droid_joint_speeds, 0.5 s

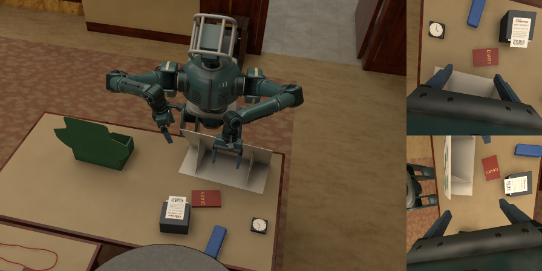R joints 122 40 -91 88 126 -97 -39, 444 -143 327, -3 27 -96, 100 7 -1, 110. L joints 123 28 -109 93 -74 76 -129, 515 99 227, 27 -5 -96, -18 -98 0, 94. Torso joints 313. Base. Camera 1570 64 1470, -70 -4 -72, -9 100 2

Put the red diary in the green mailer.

[0.00, 0.00, 0.00, 0.00, 0.00, 0.00, 0.00, 0.00, 0.00, 0.00, 0.00, 0.00, 0.00, 0.00, 0.00, 0.14, 0.000, 0.031, 0.094, 0.038]
